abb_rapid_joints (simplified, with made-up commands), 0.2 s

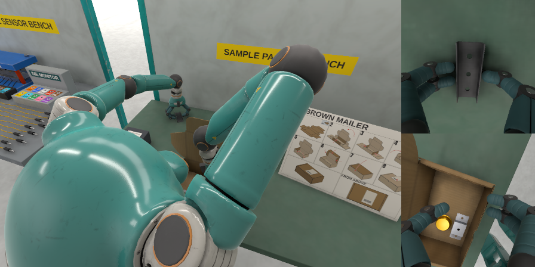R joints 133 28 -121 129 -90 50 71, 312 -70 119, 18 -18 -97, -69 -72 0, 57, tips 0 -38 135, 12 36 136, -12 36 136. L joints 70 55 -71 41 -91 70 -30, 572 478 0, 3 4 -100, 87 -50 0, 39, tips 0 29 129, 12 -27 131, -12 -27 130. Torso joints 474. Base. Camera -55 -341 752, 53 54 -65, 71 -71 -1
T_ROB_R: MoveAbsJ [133.2,28.2,-121.5,128.8,-90.3,50.0,71.3], v10, fine, tool0;
T_ROB_R: g_MoveTo 56.6;
T_ROB_R: Set_thumb [0.0,-37.6,134.5];
T_ROB_R: Set_index [11.5,35.9,135.8];
T_ROB_R: Set_middle [-11.5,36.2,135.8];
T_ROB_L: MoveAbsJ [69.7,55.3,-70.6,41.2,-90.5,70.2,-30.0], v10, fine, tool0;
T_ROB_L: g_MoveTo 39.2;
T_ROB_L: Set_thumb [0.0,29.0,129.5];
T_ROB_L: Set_index [11.5,-27.4,130.5];
T_ROB_L: Set_middle [-11.5,-27.1,129.7];
Set_torso [474.5];
Set_base [0.0,0.0,0.0];

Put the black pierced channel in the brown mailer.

T_ROB_R: MoveAbsJ [133.3,28.2,-121.5,128.7,-90.2,50.0,71.3], v10, fine, tool0;
T_ROB_R: g_MoveTo 56.3;
T_ROB_R: Set_thumb [0.0,-37.4,134.3];
T_ROB_R: Set_index [11.5,35.8,135.9];
T_ROB_R: Set_middle [-11.5,35.9,135.7];
T_ROB_L: MoveAbsJ [69.6,55.2,-70.7,41.3,-90.5,70.0,-30.0], v20, fine, tool0;
T_ROB_L: g_MoveTo 28.5;
T_ROB_L: Set_thumb [0.0,21.3,126.4];
T_ROB_L: Set_index [11.5,-22.8,128.5];
T_ROB_L: Set_middle [-11.5,-23.1,128.8];
Set_base [-0.1,-0.2,0.0];
